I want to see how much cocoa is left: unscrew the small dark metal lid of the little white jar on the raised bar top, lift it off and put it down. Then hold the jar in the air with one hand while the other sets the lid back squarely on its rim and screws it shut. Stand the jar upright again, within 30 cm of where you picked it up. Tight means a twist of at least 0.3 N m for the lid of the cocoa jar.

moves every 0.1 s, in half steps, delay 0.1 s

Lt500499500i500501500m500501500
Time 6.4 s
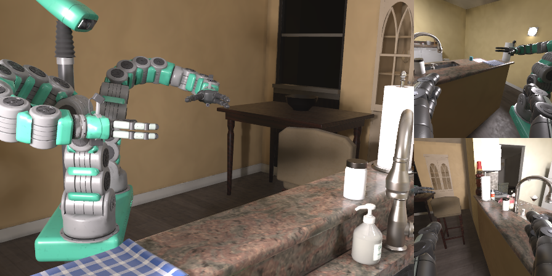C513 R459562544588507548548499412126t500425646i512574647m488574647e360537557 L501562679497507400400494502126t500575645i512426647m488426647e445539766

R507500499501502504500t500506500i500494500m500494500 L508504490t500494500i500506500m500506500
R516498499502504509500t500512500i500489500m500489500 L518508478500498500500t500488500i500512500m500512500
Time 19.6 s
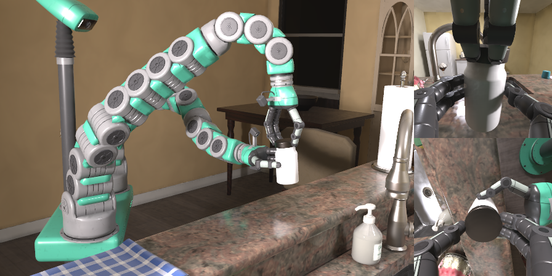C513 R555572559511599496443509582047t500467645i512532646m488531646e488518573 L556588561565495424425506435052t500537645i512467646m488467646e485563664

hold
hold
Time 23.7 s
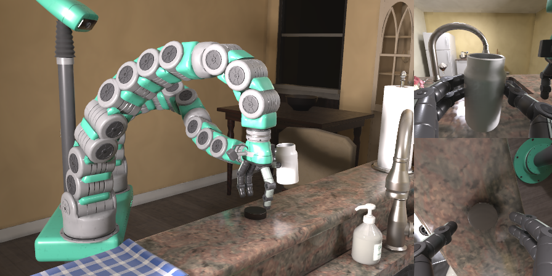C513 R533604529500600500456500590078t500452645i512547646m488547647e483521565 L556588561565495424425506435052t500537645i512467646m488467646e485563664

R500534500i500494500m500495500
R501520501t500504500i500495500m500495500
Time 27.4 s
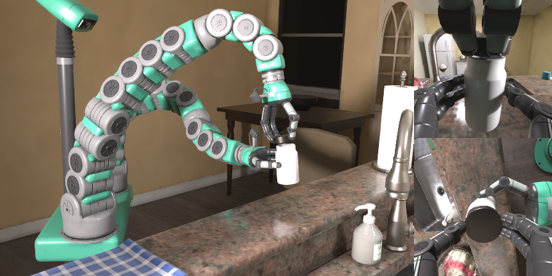C513 R553570562519597485446523581047t500468645i512532646m488531646e480511590 L556588560565493424425506435052t500537645i512467646m488467646e485564664

R502508496
R502510496e503510500
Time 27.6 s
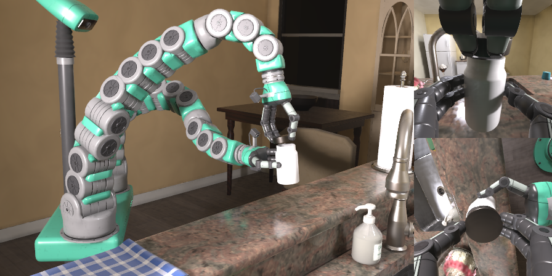C513 R553570562519597485446523581047t500468645i512532646m488531646e480511590 L556588560565493424425506435052t500537645i512467646m488467646e485564664

R503508494
R505506493
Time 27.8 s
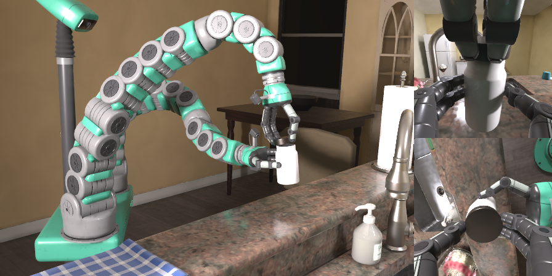C513 R554571561519597485446523581047t500468645i512532646m488531646e481512590 L556588560565493424425506435052t500537645i512467646m488467646e485564664

R506506495 L500498500
R506504492
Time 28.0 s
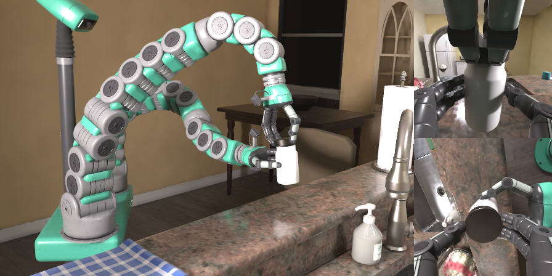C513 R554572560519597485446523581047t500468645i512532646m488531646e481512590 L556588560565493424425506435052t500537645i512467646m488467646e485564664

R505504490503500500500
R505506493506498503500 L500500500
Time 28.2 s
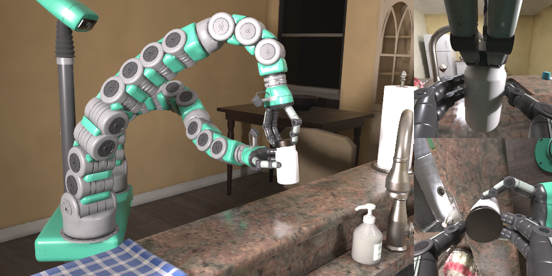C513 R555572560519597485446523581047t500468645i512533646m488532646e482513589 L556588560565493424425506435052t500537645i512467646m488467646e485564664

R503508497508498506500
R503508497512498508500
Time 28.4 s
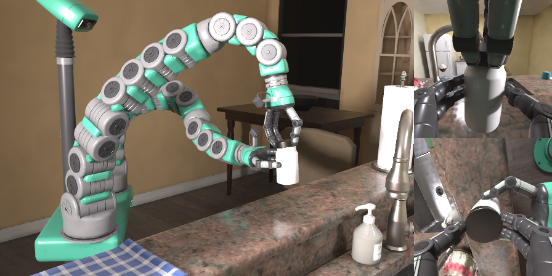C513 R555573559518598487445521581047t500468645i512533646m488532646e483513587 L556588560565494424425506435052t500537645i512467647m488467646e485564664

R503508497512500508500
R500510500511500506500
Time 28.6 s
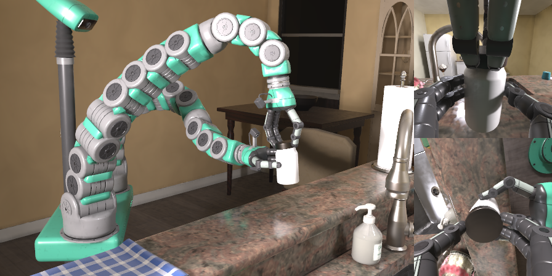C513 R555573559515598491444516582047t500468645i512533646m488532646e485514583 L556588560565494424425506435052t500537645i512467647m488467646e485564664

R500508500507500505500
R501504499
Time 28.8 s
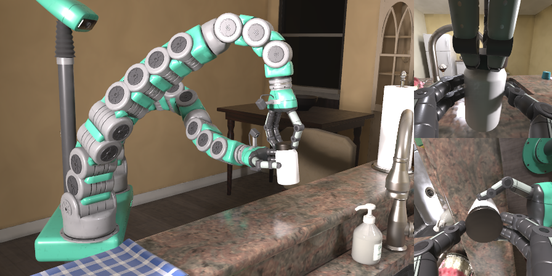C513 R555574559513599495444511582047t500468645i512533646m488532646e487515579 L556588560565494424425507435052t500537645i512467646m488467646e485564664

hold
hold
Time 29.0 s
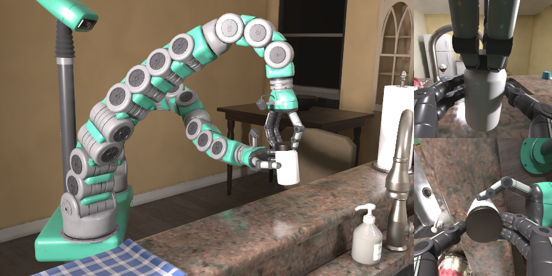C513 R555574559512599497444509582047t500468645i512533646m488532646e488516578 L556588560565493424425507435052t500537645i512467647m488467646e485564664

hold
hold
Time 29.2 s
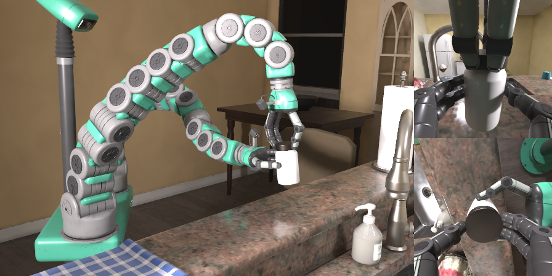C513 R555574559512599497444509582047t500468645i512533646m488532646e488516578 L556588560565493424425507435052t500537645i512467647m488467646e485564664

R500504500501518499500
R500504500504540499500
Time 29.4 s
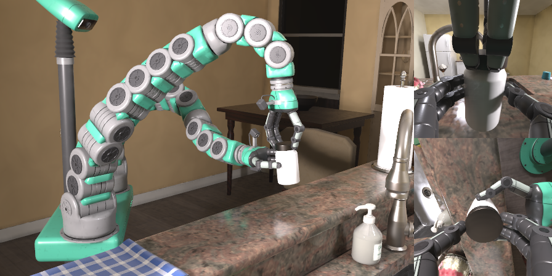C513 R555574559512599497444509582047t500468645i512533646m488532646e488516578 L556588560565493424425507435052t500537645i512467647m488467646e485564664

R501504499509562498500
R501504499510580496500
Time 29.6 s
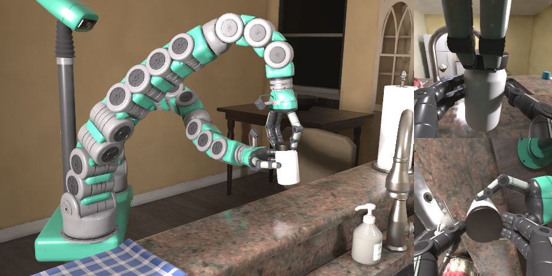C513 R555574559511599497456508589047t500468645i512533646m488532646e487515578 L556588560565493424425507435052t500537645i512467647m488467646e485564664

R501504499510596496500
R500504500511606498500
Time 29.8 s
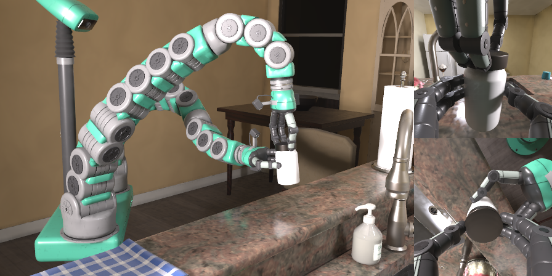C513 R555574559512599497483505598047t500468645i512533646m488532646e487515578 L556588560565493424425507435052t500537645i512467647m488467646e485564664

R500504500513608496500
R501504499513610496500
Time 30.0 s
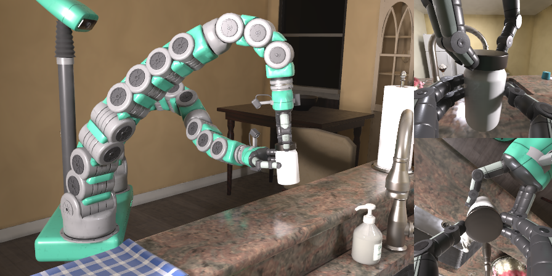C513 R555575559511599497521500598047t500468645i512533646m488532646e487515578 L556588560565493424425506435052t500537645i512467647m488467646e485564664

R501504499513612496500
R499504499513610496500
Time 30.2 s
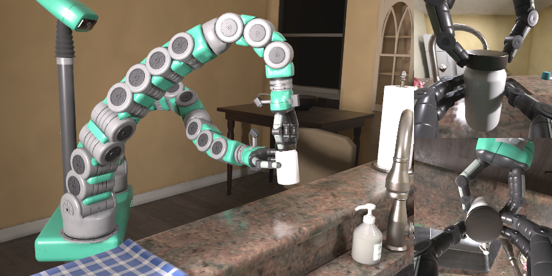C513 R555574559512599497557495582047t500468645i512533646m488532646e487514578 L556588560565493424425506435052t500537645i512467647m488468646e485564664

R500504500511610498500
R500506500511610498500
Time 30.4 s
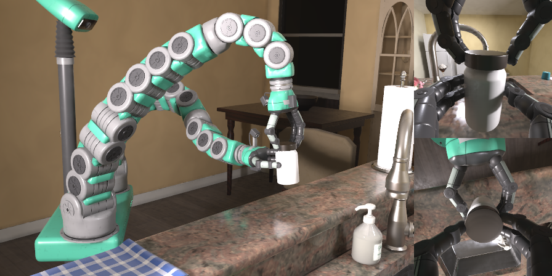C513 R555575559512599498585491552047t500468645i512533646m488532646e487514578 L556588560565493424424506435052t500537645i512467647m488468646e485564664

R500506500511610498500
R499504501513610496500
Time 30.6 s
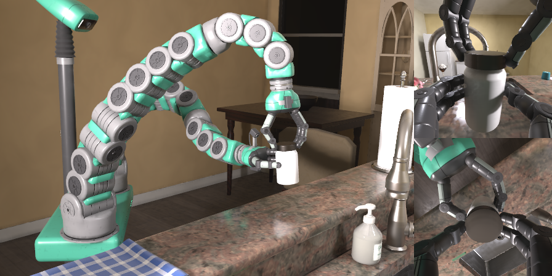C513 R555575559512599497598488514047t500468645i512533646m488532646e487514578 L556588560565494424425506435052t500537645i512467647m488468646e485564664

R500504500513610496500
R500504500513612496500
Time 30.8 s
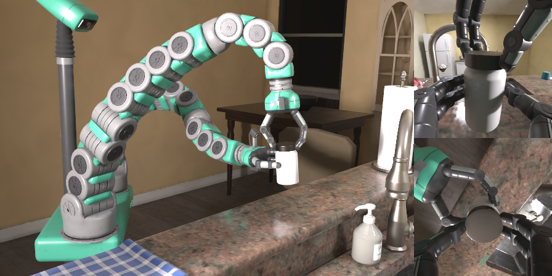C513 R555575559512599497596487474047t500468645i512533646m488532646e487513579 L556588560565494424425506435052t500537645i512467647m488468646e485564664

R500504500514610498500
R499504501514610498500
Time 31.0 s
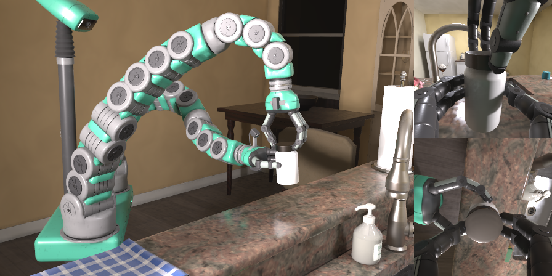C513 R555575559513599497577488437047t500468645i512533646m488532646e486513579 L556588560565494424425506435052t500537645i512467647m488467646e485564664

R501504501514610498500
R501504501513610496500
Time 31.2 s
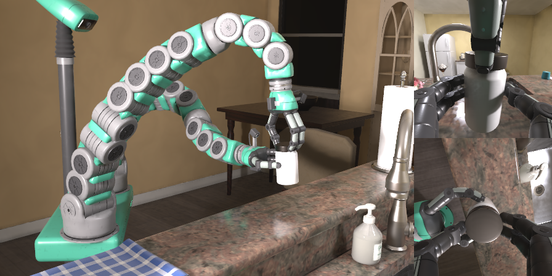C513 R555575559512599497546492412047t500468645i512533646m488532646e486513579 L556588560565494424425507435052t500537645i512467647m488468646e485564664

R501504501513610496500
R500504500514608498500
